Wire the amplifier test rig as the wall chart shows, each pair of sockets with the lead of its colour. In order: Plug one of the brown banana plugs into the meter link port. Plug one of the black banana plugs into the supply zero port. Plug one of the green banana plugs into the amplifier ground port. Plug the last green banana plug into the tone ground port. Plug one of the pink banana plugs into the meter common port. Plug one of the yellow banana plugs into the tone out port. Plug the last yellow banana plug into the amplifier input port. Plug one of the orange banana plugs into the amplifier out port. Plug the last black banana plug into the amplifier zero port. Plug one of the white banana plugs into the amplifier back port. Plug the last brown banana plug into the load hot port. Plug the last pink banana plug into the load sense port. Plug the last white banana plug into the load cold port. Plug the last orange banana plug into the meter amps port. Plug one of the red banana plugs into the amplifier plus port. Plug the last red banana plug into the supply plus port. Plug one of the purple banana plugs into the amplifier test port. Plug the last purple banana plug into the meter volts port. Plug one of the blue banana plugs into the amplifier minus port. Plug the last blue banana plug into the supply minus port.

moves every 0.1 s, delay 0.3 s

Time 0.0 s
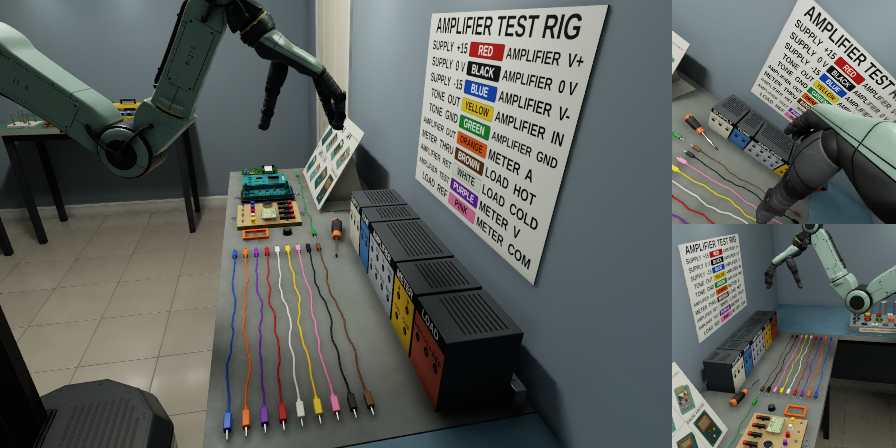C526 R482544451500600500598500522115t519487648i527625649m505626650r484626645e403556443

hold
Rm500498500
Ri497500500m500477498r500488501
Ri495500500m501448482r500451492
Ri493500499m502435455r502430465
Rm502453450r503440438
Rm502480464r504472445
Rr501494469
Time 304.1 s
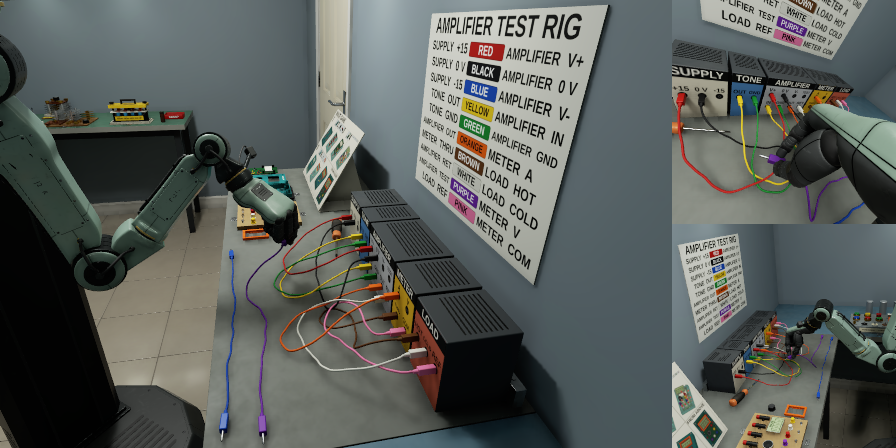C526 R470617465513597520585500448000t519545648i524569651m508554576r487552567e375618439

R530495470501518499500
R530497471501518498500
R530499472500518498500
R529501475501518499500
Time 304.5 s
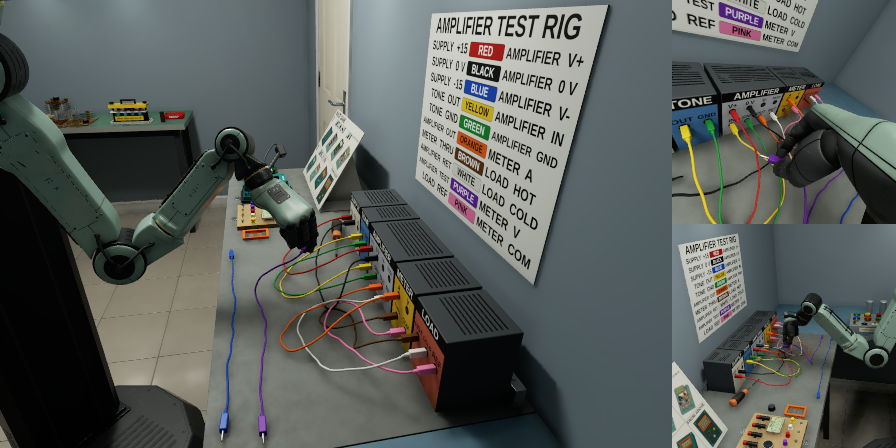C526 R484613450519597517567500426000t520545648i524569651m508554576r487552567e387614440

R529504477501518499500
R530507480501518498500
R529511484500518498500
R527514488500517498500
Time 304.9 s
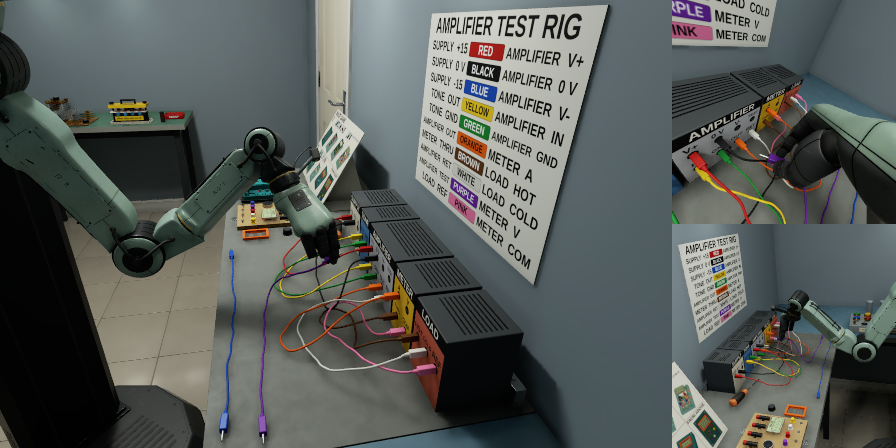C526 R497613438524596513544501410000t520545648i524569651m508554576r487552567e398609440

R522514494500514498500t505518494
R516512499500510498500
R508507501500505499500
hold
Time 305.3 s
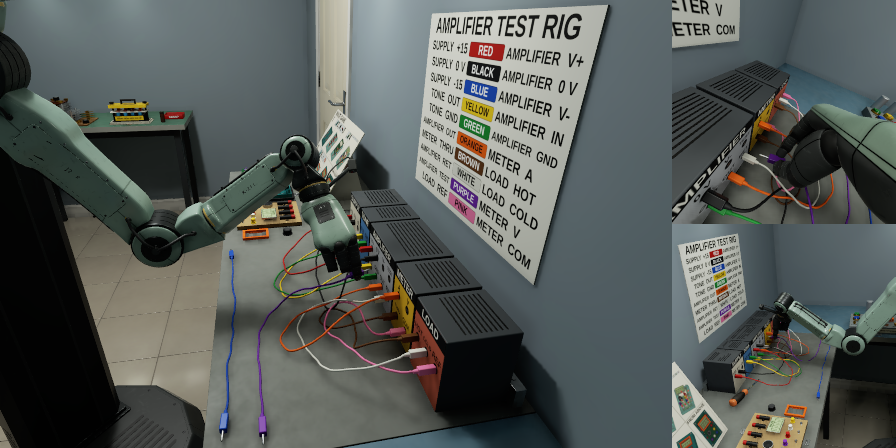C526 R510617430529595507519501402000t520545648i524569651m508554576r487552567e409603440

Rt503515495i500483494
Rt503510497i499489496m500500499
Rt503508498i500491497
Rt502508498
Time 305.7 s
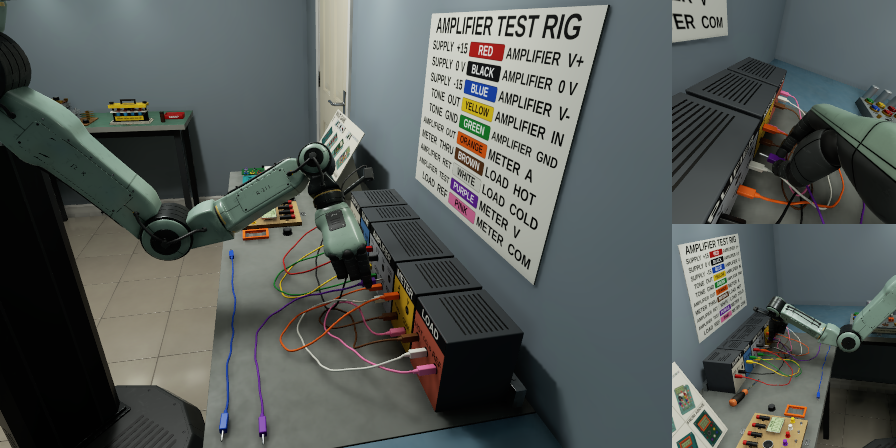C526 R515620429531595504509501400000t521544648i524569651m508554576r487552567e412600441

R500500500i501491497
Rt500509497
hold
hold
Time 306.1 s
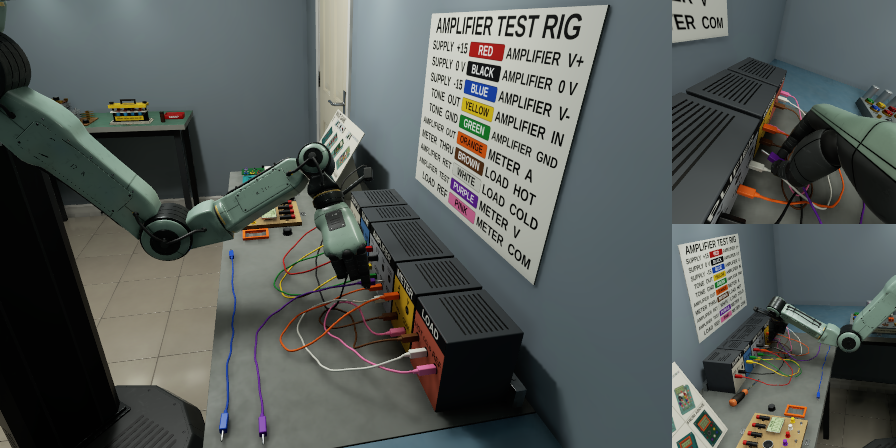C526 R515620429531595504509501400000t523543649i522569651m508554575r487552567e412600441

R502500500499496500500
R503500500499491500500
R504500500499487500500
R505500499498486500500
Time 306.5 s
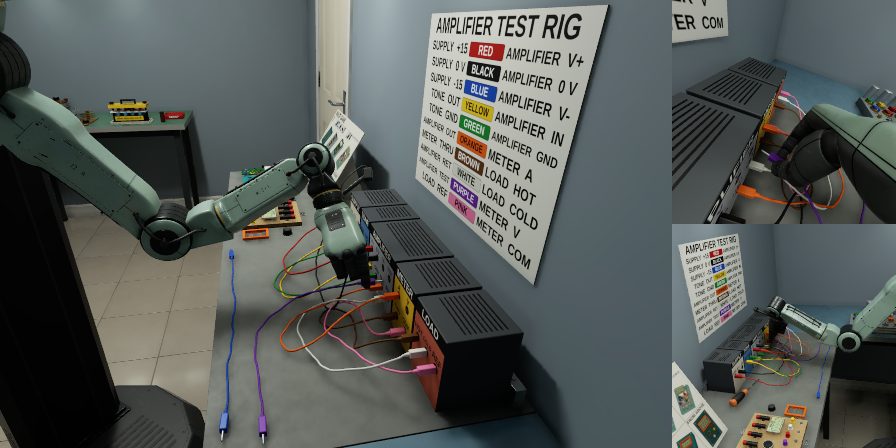C526 R515620429531595504509501400000t522543649i521570650m508554575r487552567e412600441

R506500500499490501500
R507499501500494500500
R507499501500497500500
R507500501
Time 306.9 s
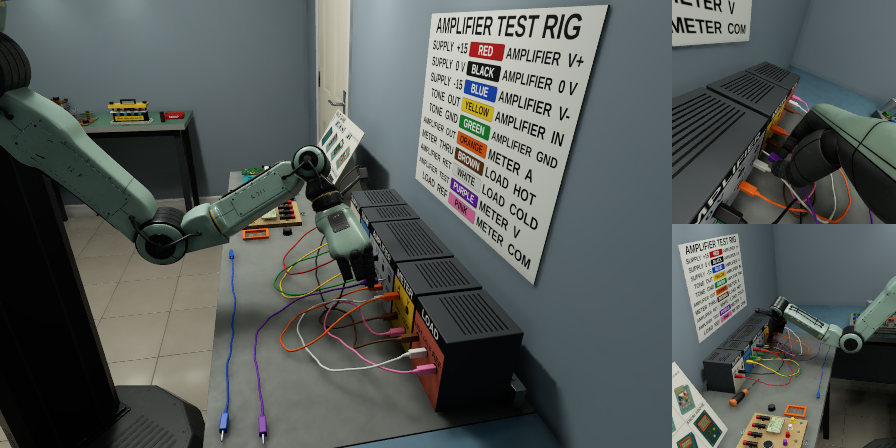C526 R516620430530595507524500403000t522543649i521570650m508554575r487552567e410602440

Rt499509497
R502500501500500500500
Rt500511497i502489497m500500501
Rt501512496i502487495
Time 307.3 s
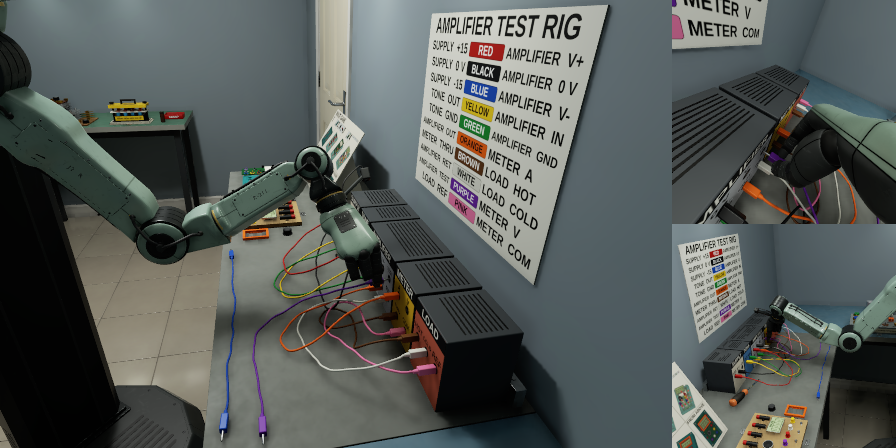C526 R519620430528596509532499405000t522543648i521570650m508554575r487552567e412601439

R501499501500500500500t501515495i503484494
R504498503499500504500t501516494i503482493
R506497504498500507500t501518494i503480493
R507497503499500506500
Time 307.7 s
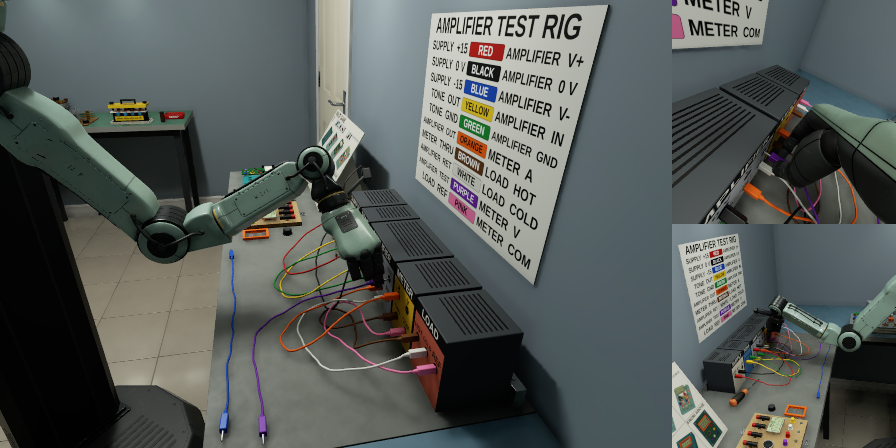C526 R520620430528596509532499405000t521544648i521570651m508554576r487552567e412601439

R507498502500500504500
R505500501i504479492
R504500502
R504501503
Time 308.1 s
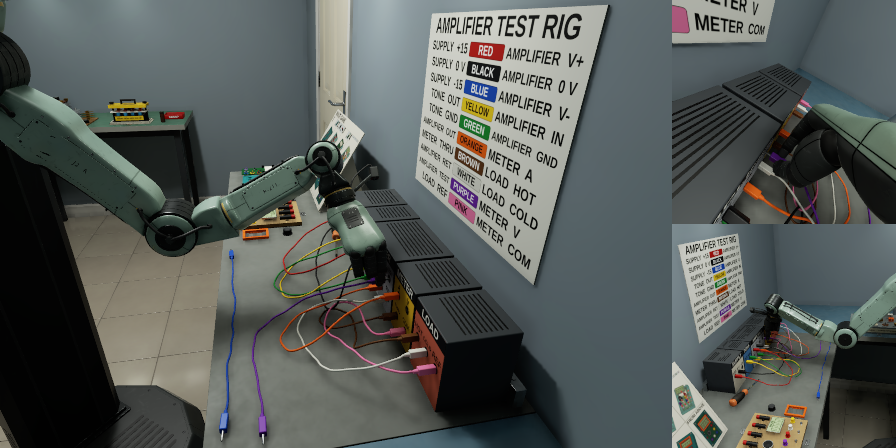C526 R521619430521598507531500405000t520545648i521570651m508554576r487552567e417597440

R505500504
R505500503500499500500
R504500502500499499500t502513496i502484495
R502501502501501493500t501505499i500495499
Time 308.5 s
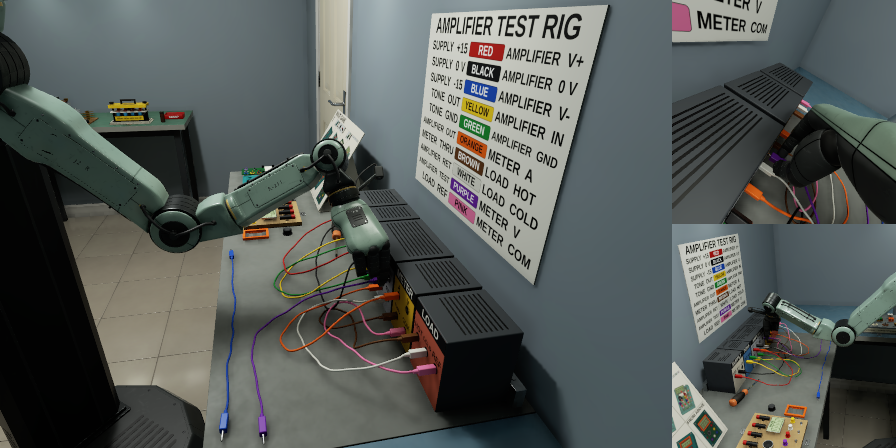C526 R522619430519598507531501405000t520545648i522570651m508554576r487552567e419595441

R499501501503503486500t501500500i500501500
R498502501504504483500t502500500
R497502500504504483500t502499500
R495502499504504484500i500500499
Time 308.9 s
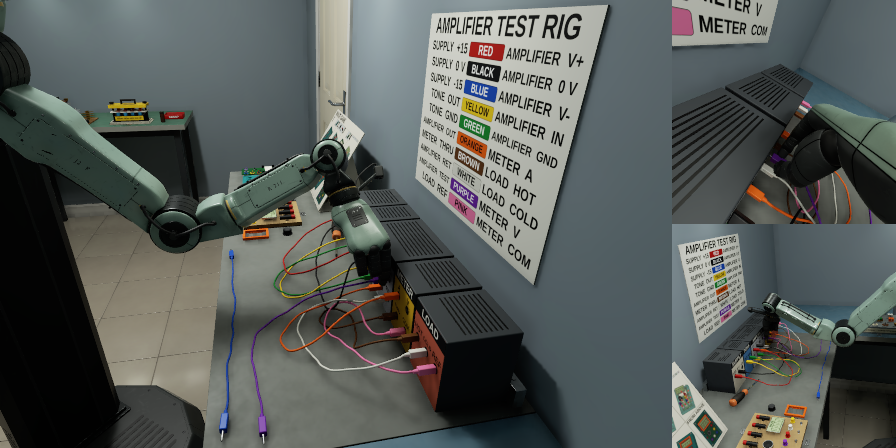C526 R522619431522597507530500405000t518544648i521571651m508554576r487552567e417596441

R494503499503504484500t500497499i500502499
R490504498503504483500t500496499i500503499
R485506497504504483500t500501500i500498500m499499514r500496512
R483507497504504484500
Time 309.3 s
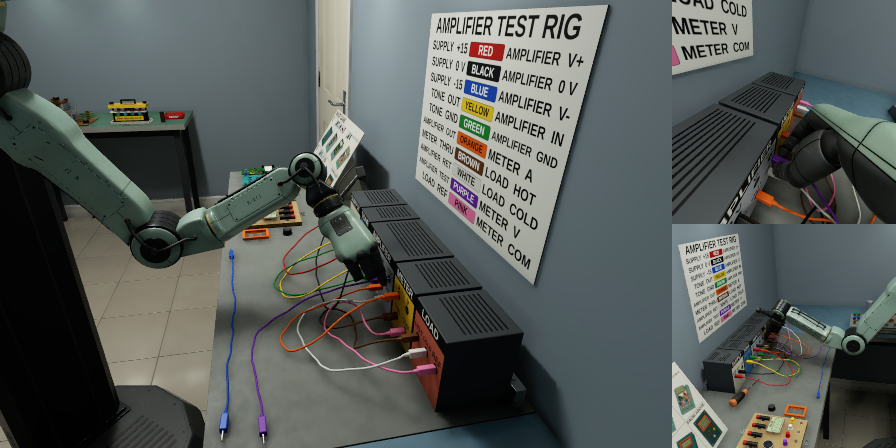C526 R522620431546588510525499403002t520542649i521572651m508554576r487552567e406605439

R485507497504504484500i500496500r500498510
R490506498503504484500t500504500i501495500m500500503
R495504500503504485500i500495500
R498502500502503490500t499503500i500495500
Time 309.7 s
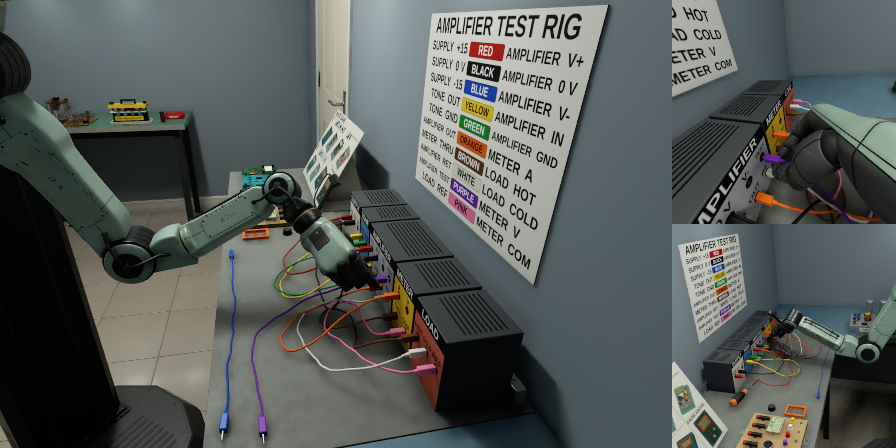C526 R517621430567573511518499402001t520542648i521572650m508552587r487548576e391613437

Rt499503500i500495500
Rt500504500i501494499
R500500500t500505500i501494499
Rt500505500i501494499
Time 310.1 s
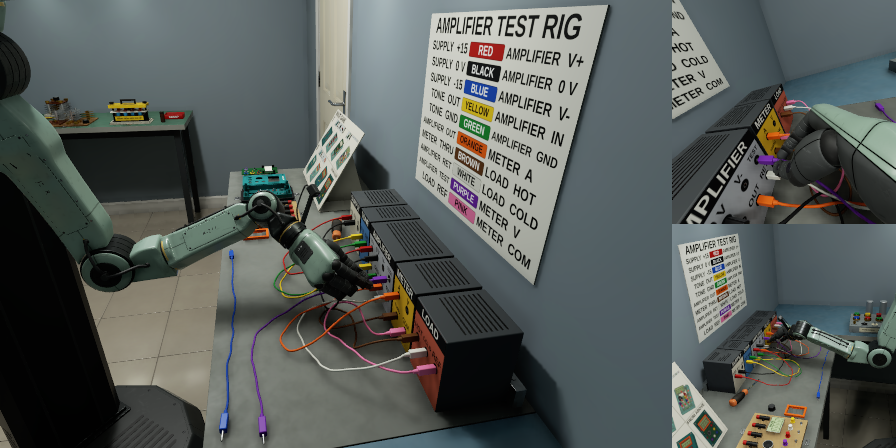C526 R515622429581557510513500401000t520545648i522567650m508552590r487549580e381617436

R503500501t500501500i501495499
R506499501t501512496i502487496m500500498r500500499
R508500502t502524491i504476491m500500496r500500496
R510501503t504534485i506467484
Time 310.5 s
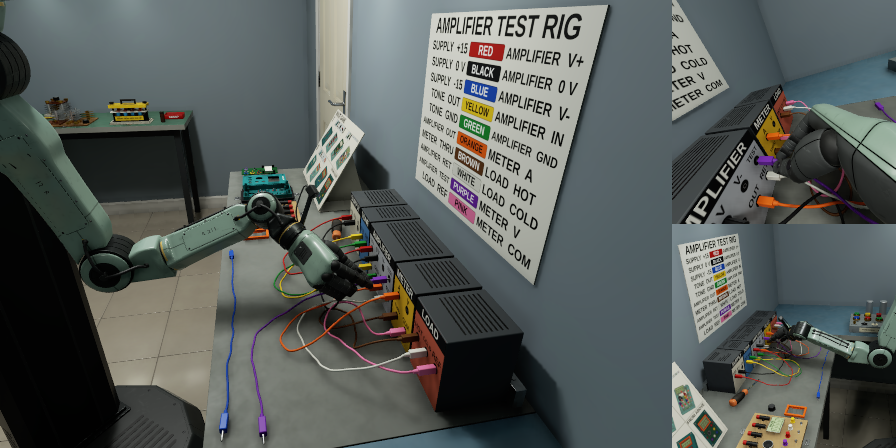C526 R515622429581557510512500401000t520546650i522565651m508552590r487549580e381617436

R511500504t504533485i506468484m500500496r500500496
R511500505t505532486i506468484m500500496r500500497
R513501504r500500497
R515501503m500500496r500500497
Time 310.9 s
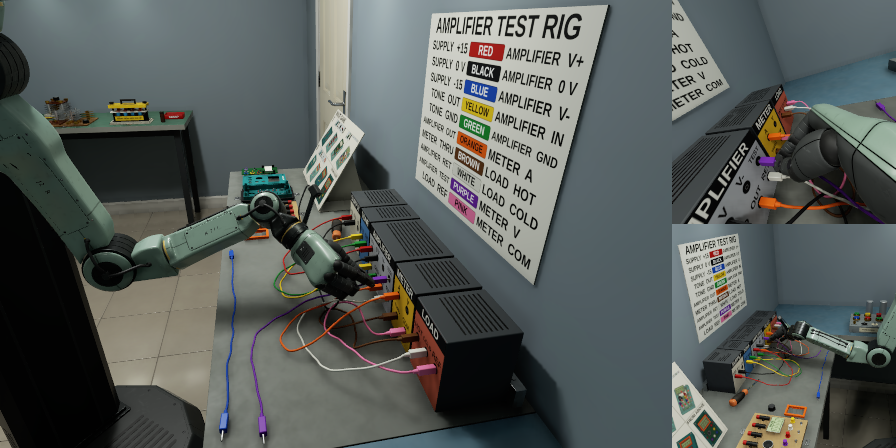C526 R516622429581557510512500401000t518550648i523561650m508552586r487549576e383616436

R513502503m500500496r500501497
R511502505r500501497
Rm501500497r500501497
R512502505m501501497
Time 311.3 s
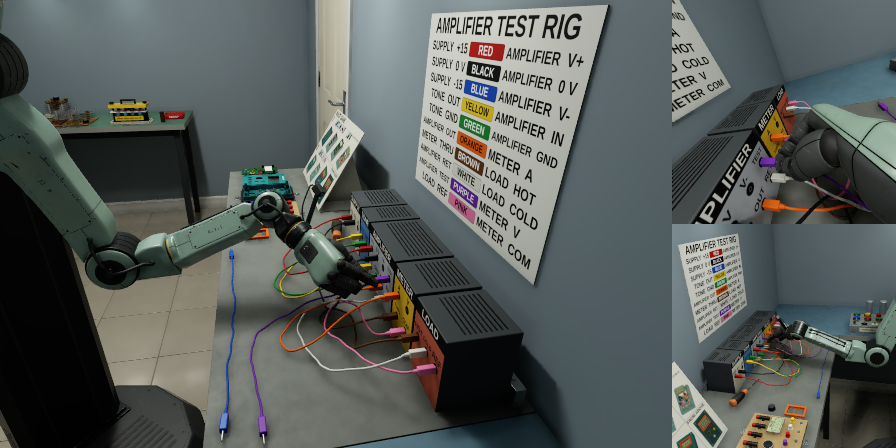C526 R518622429581557509512500401000t517550648i522562650m508552583r487549573e385615436

Rr500501498
Rm500501498r500502499
R511502505
R506501502t505521491i504478490m500500502r500500502
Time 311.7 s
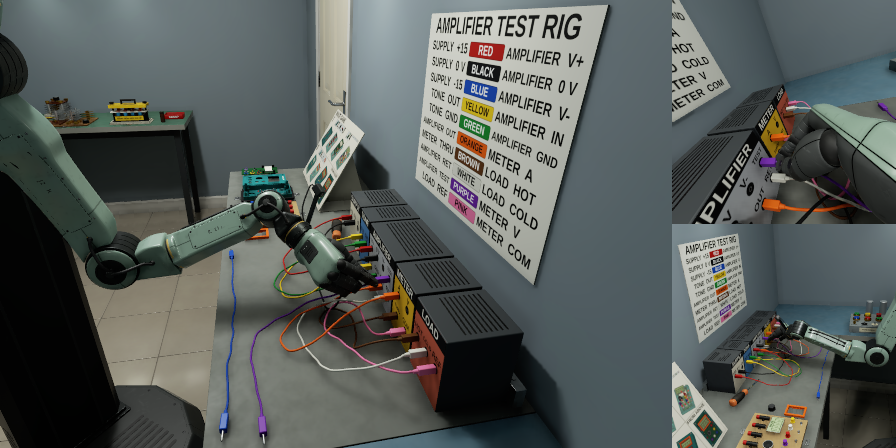C526 R518622429581558509511500401000t516550648i522562650m508553578r487550569e385615436

R502500500t504502497i500499498m500498508r500499506
R501501499t503489500i498511500m499499508r500496509
R500500500t503486501i498513500m499500507r500497508
R499500499t503486502i498513500m500500507r500499506
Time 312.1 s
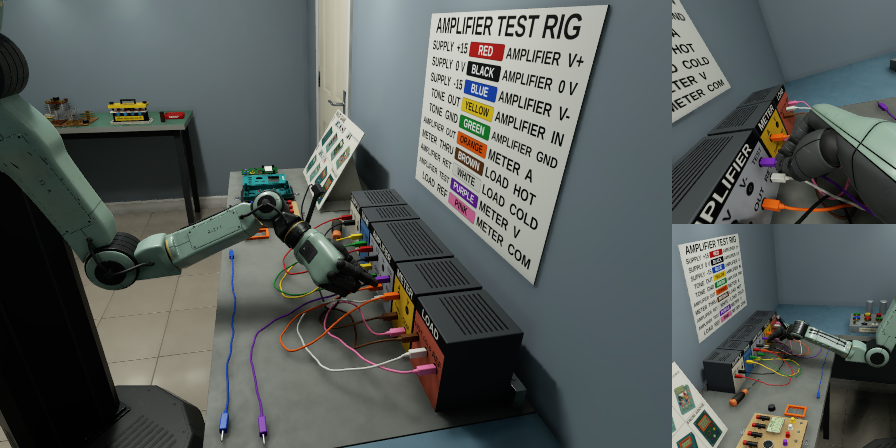C526 R517622429581557510512500401000t517551648i523562650m509553577r487551569e384616436

R498498498500499501500t501493501i499506500m500499504
R496491496499496504500t500499500i500501500m500500503
R493485494497492507500
R490484491495490510500t500502500
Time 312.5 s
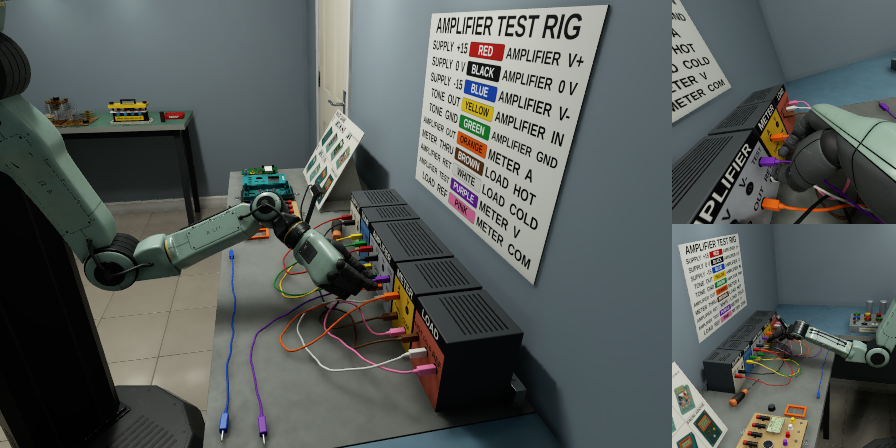C526 R517622429581557510512500401006t519538649i521574650m508553586r487548578e384616436

R488485487493489511500
R488487484492488511500
R487491482491488511500
R487493480491488510500
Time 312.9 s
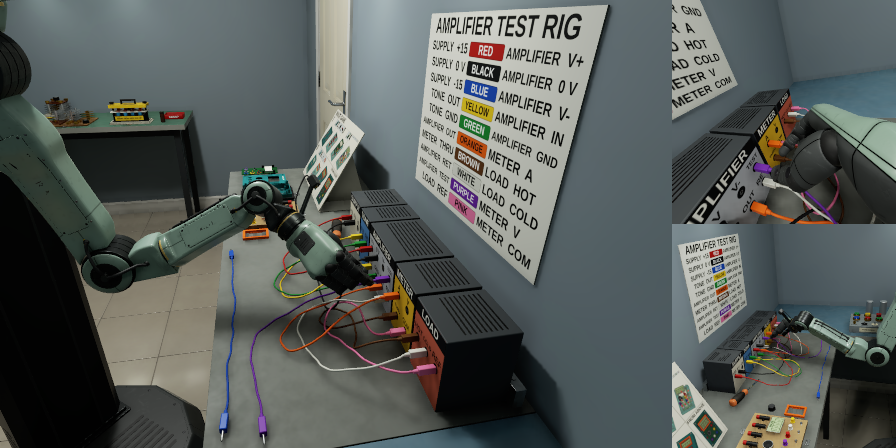C526 R513616426572567516525496403008t520537649i521575650m508552589r487549579e383616434

R486495479490488510500
R485497478489488510500
R486498477489488509500
R486499476489488509500
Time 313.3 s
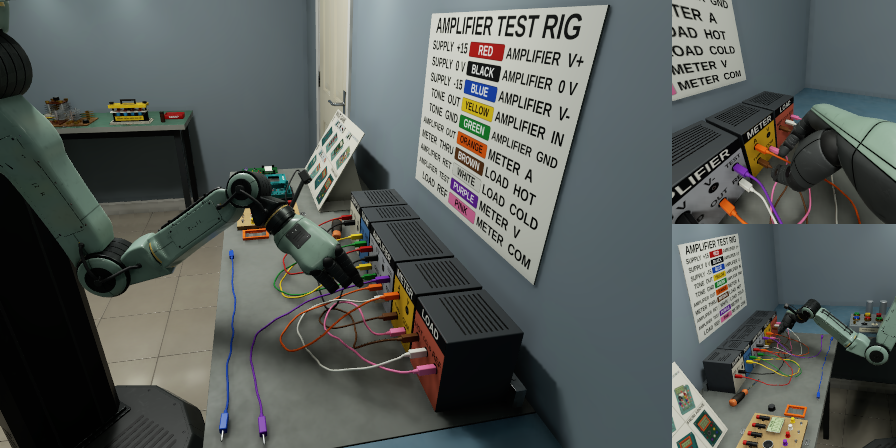C526 R508613419559579518541490409007t520538649i521575650m508552589r487549579e383616431

R485500476489489509500
R484501476489489509500
R485502476488489508500
R485502476488489508500
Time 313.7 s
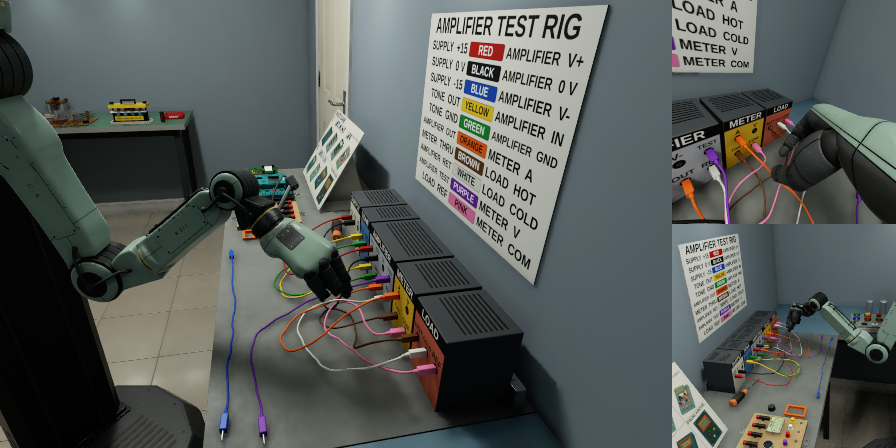C526 R501612409544589514559483421007t520538649i521575650m508552589r487549579e383616427

R484503475488489509500
R485504475488488508500
R485505475488488508500
R485506475488489508500
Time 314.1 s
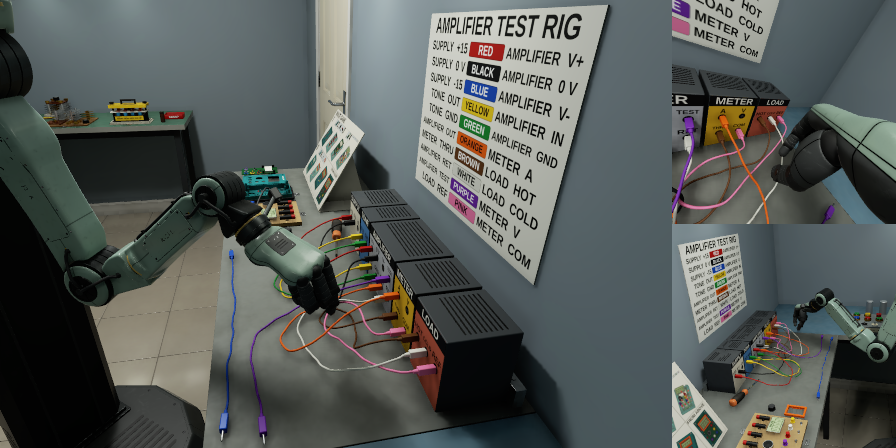C526 R492614396529596502575478438007t520538649i521575650m508552589r487549579e382617424

R485506476487489507500
R485507477487489507500
R485507478488489507500
R486508479488489507500
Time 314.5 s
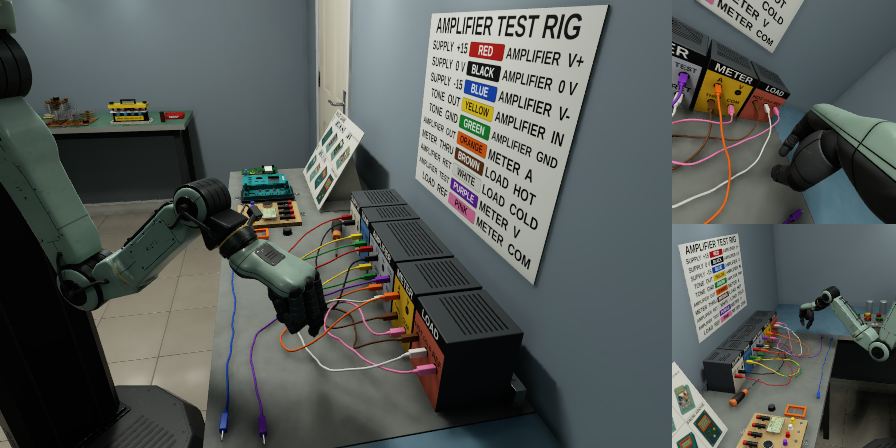C526 R485616384518598488587478457007t520538649i521575650m508552589r487549579e380617421

R487509479487489507500
R488510481486488506500
R488511482486488505500
R488512484487489505500
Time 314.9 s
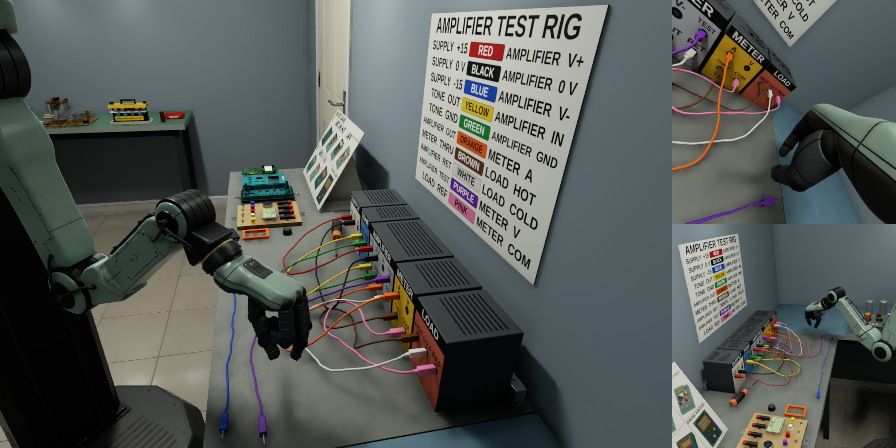C526 R478619374512595472595481477007t520538649i521575650m508552589r487549579e376618419

R489512486487489504500
R491514488486489503500
R493515491487489502500
R495513495490491500500
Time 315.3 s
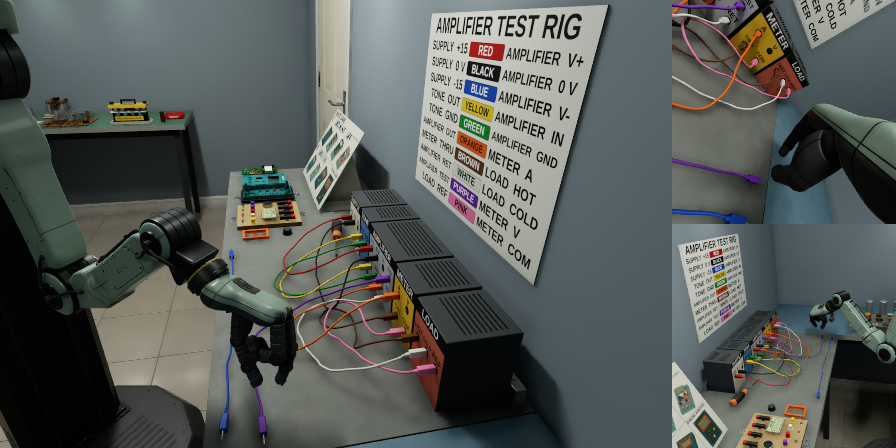C526 R474623366511590457599486495007t520538649i521575650m508552589r487549579e371619420

R497511498493493499500
R498506499496496500500
hold
hold
